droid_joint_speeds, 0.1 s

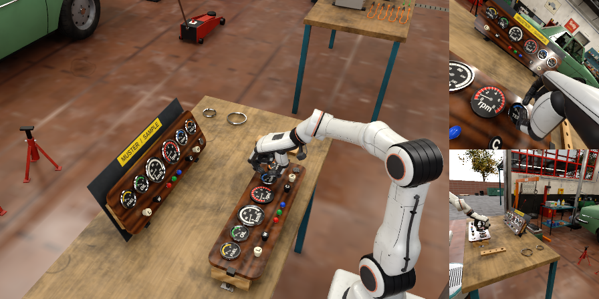R joints 46 2 115 32 49 -88, 507 -293 78, 6 0 -100, 100 0 6, 0, tips 24 51 155, 26 81 156, 9 64 89, -14 61 79, -31 59 72. Torso joints 391. Base. Camera 210 843 1114, 29 -72 -62, -92 -40 3

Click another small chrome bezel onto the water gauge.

[-0.01, 0.00, -0.02, -0.27, 0.08, 0.18, 0.88, -0.005, -0.045, 0.009, -0.009, 0.050, 0.000, 0.000, -0.008, 0.031, 0.000, -0.008, 0.030, 0.000, -0.003, 0.028, 0.000, 0.000, 0.000, 0.00]
